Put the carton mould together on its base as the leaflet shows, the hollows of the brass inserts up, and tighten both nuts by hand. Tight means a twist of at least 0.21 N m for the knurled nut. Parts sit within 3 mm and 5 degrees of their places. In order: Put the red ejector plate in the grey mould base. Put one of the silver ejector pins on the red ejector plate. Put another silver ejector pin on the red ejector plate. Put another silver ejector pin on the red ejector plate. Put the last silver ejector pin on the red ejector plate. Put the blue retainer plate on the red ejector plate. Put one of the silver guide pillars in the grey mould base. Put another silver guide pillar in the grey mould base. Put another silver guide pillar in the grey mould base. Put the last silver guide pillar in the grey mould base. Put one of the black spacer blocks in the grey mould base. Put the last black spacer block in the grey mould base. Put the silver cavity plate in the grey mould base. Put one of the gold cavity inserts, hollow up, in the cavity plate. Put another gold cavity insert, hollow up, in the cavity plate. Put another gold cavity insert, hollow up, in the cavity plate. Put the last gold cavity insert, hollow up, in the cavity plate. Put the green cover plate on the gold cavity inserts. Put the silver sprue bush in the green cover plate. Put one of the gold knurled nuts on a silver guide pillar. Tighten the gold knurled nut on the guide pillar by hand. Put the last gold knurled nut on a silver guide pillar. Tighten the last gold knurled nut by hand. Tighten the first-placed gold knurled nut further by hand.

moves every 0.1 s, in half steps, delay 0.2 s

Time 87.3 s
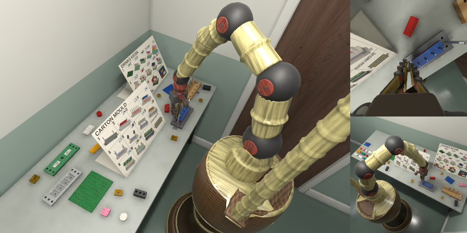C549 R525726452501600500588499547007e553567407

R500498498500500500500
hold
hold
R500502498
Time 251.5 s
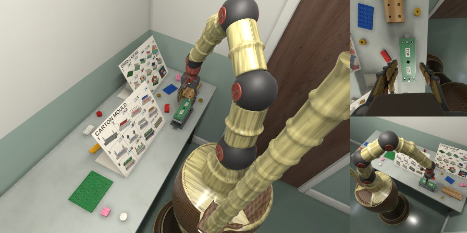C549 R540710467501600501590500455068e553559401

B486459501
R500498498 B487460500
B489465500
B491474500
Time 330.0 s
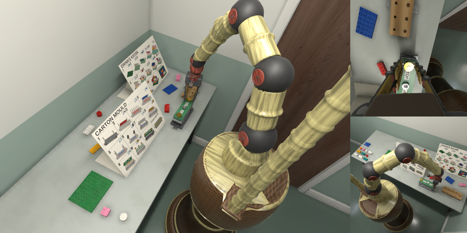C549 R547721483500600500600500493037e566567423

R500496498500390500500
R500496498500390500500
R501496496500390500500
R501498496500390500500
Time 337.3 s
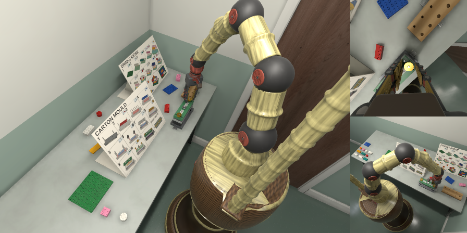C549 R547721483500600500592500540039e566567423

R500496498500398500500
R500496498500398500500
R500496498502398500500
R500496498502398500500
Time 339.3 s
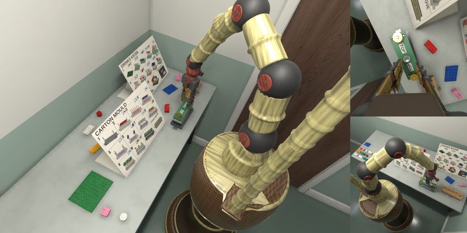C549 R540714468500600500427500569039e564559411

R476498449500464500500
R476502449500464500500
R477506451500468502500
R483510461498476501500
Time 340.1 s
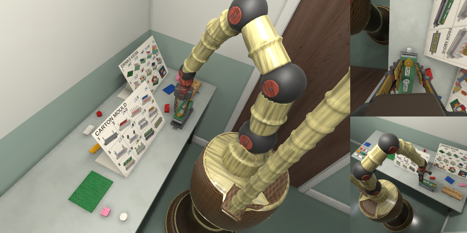C549 R530716449501600501404500529039e558557403

hold
hold
R500496498502500500461
hold
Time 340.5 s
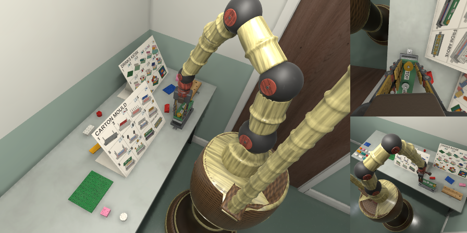C549 R530721449500600500404500528039e557560405

hold
hold
hold
hold
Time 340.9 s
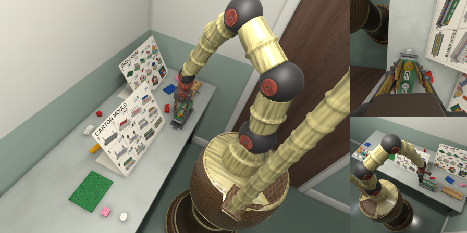C549 R530721449500600501404500528035e557560405

hold
hold
hold
hold
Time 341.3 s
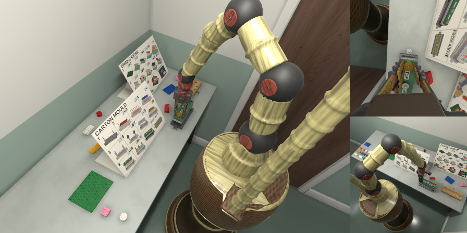C549 R530721449500600501404500527028e557560405

hold
hold
R504496499
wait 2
R504496499500544500500
R504496499500586500500
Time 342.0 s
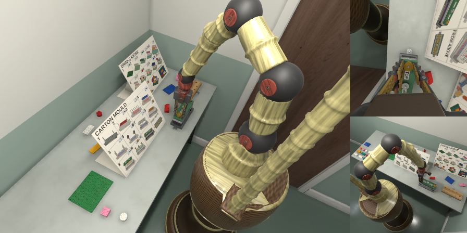C549 R530721449500600501404500527027e557560405

R504496499500602500500
R502496499500604500500
R502496499500604500500
R502496499500604500500
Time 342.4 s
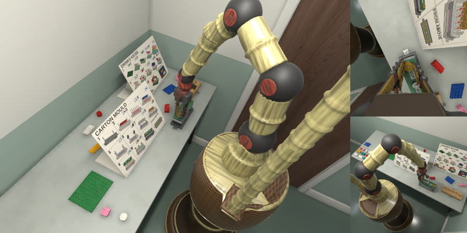C549 R530721449500600500435500576027e557560405

R502496499500604500500
R502496499500604502500
R502496499500604502500
R502496499500604500500
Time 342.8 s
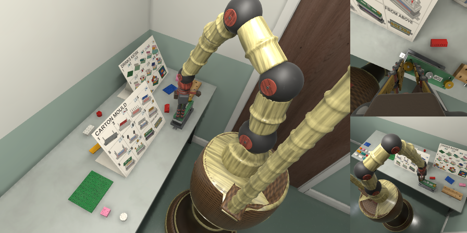C549 R530721449500600500506500600027e557560405

R502496499500604500500
R500496498500604500500
R500496498500604500500
R500496498500604500500
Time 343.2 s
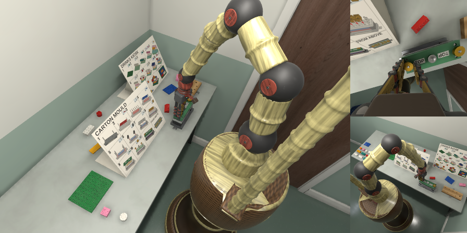C549 R530721449500600500574500567027e557560405

R500496498500604500500
R500496500500604500500
R500496500500604500500
R500496500502606500500
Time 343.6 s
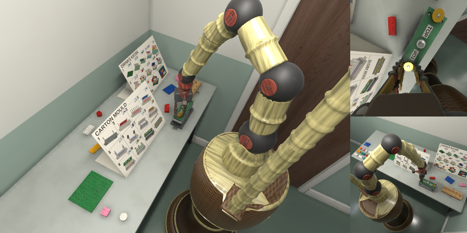C549 R530721449500600500600500498027e557560405

R502496500502606500500
R503496503502604500500
R504496501501606502500
R500496500500606500500
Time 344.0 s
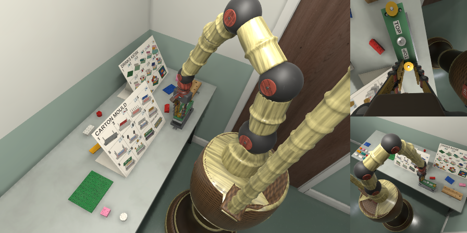C549 R530721449500600500571500429028e557560405

R502498500500606500500
R506498501502600500500
R506498499502564500500
R502498500502524500500
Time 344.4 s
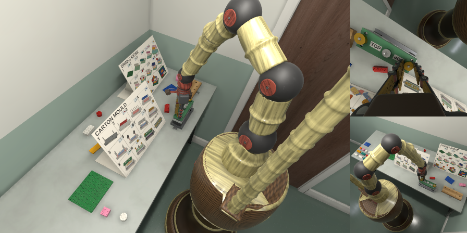C549 R530721449500600500503500400028e557560405

R502498500500506500500
hold
hold
R502498500500534500500
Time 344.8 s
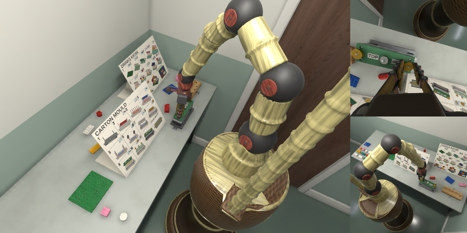C549 R530721448500600500484500401027e557560405

R502498500500562500500
R504498501500548500500
hold
hold
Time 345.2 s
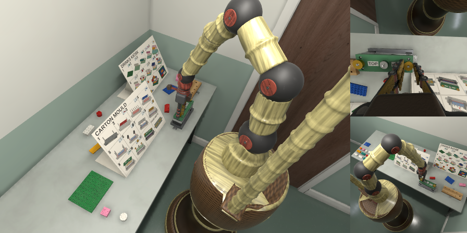C549 R530721449500600500458500409027e557560405

hold
R507498498500500498512
hold
hold
hold
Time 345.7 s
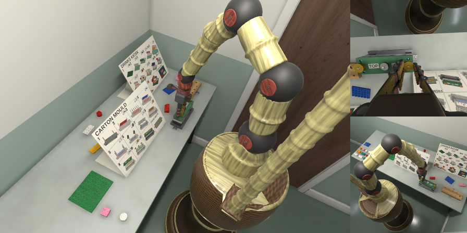C549 R530721449500600500455500411027e557560405

hold
hold
hold
hold
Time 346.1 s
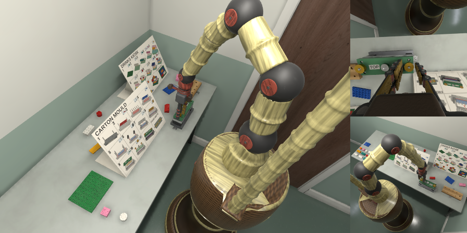C549 R530721449500600500455500411039e557560405

R500496498
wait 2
R500478498
R500454498
R500424500
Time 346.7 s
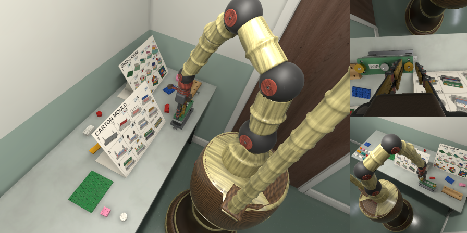C549 R530721449501600500455500411039e557560405

R500406498
R498402500
R494412501
R486440505
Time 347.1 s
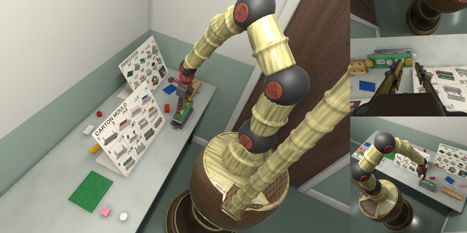C549 R530707449500600501455501411039e562552397

R483468510
R488488505
hold
R502496499
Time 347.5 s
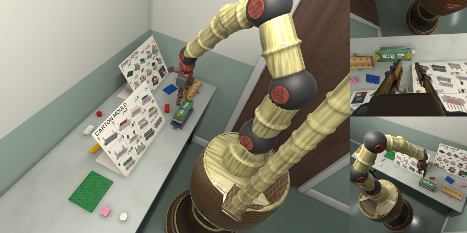C549 R528694450500600501455501411039e565547391

hold
R502496499500498500500
R507498496500490500500
R512500493500480500500
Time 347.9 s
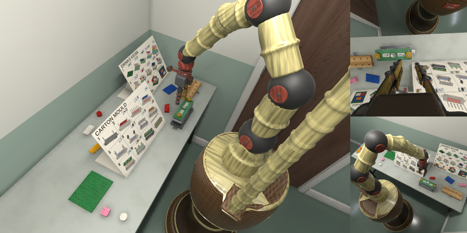C549 R527693450501600500455500411039e565547391

R515508491500472500500
R512518493500466500500
R508526494500462500500
R503526497500462500500
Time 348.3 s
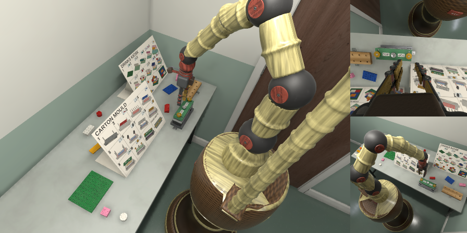C549 R529694449501600500467500405039e566547390

R503524497500464500500
R502524499500464502500
R505526497500462502500
R505526497502462500500
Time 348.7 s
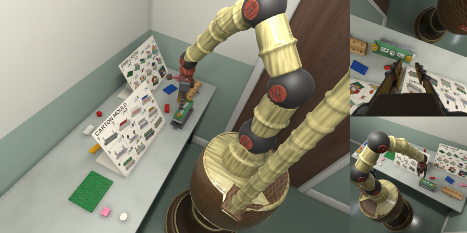C549 R530700449501600500495500400039e564549393

R502526499502464500500
R501528496500466500500
R500542498500472500500
R502558499500482500500
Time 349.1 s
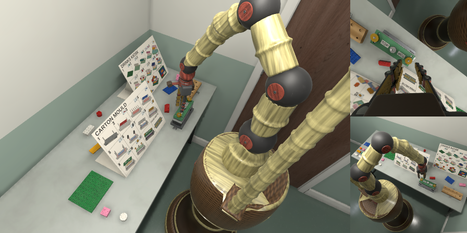C549 R530707449500600500523500403039e562552397

R502556499500492500500
R502540499
R503520497
hold
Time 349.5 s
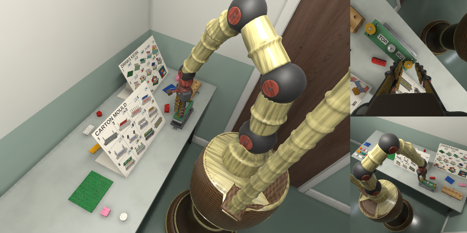C549 R530718449501600499537499407039e558558404

hold
R500496498502500500461
hold
hold
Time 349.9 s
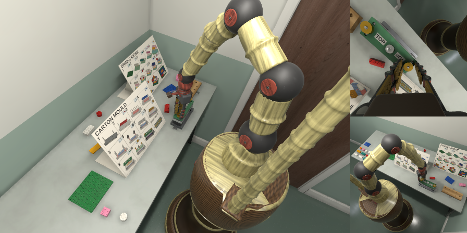C549 R530721448500600500537500407039e557560405

hold
hold
hold
hold
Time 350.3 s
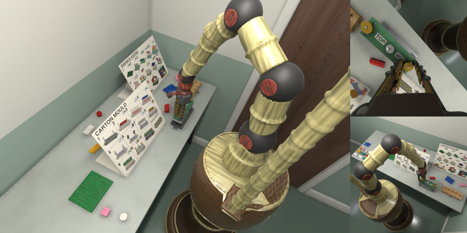C549 R530721448500600500537500407035e557560405

hold
hold
hold
R502496499500538500500
